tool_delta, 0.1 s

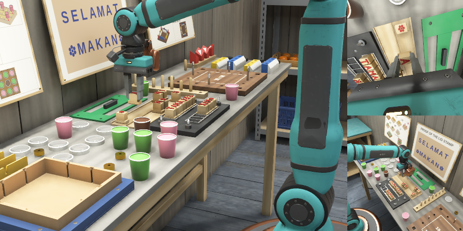R -125 379 1358, 0 100 0, -90 0 43, 27. Camera 455, 0 31 95, 100 1 0

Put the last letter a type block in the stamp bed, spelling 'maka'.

R489444485500500500491
